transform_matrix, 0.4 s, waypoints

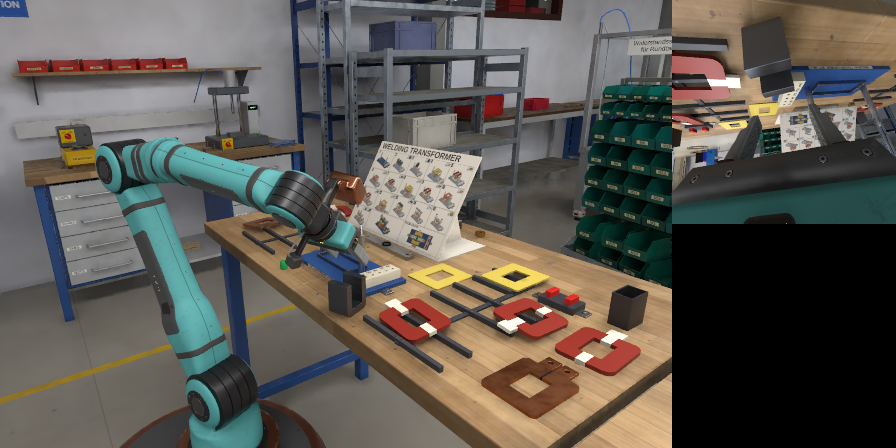R 231 -271 124, 70 5 -71, -6 100 1, 66. Base. Camera -484 -850 495, 72 62 -31, 64 -77 -3
matrix: -0.709 -0.062 0.703 0.231 -0.035 0.998 0.052 -0.271 -0.705 0.012 -0.709 0.124; gripper: 0.066
base: 0.000 0.000 0.000

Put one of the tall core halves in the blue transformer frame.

matrix: -0.986 -0.056 0.155 0.208 -0.055 0.998 0.010 -0.273 -0.155 0.001 -0.988 0.131
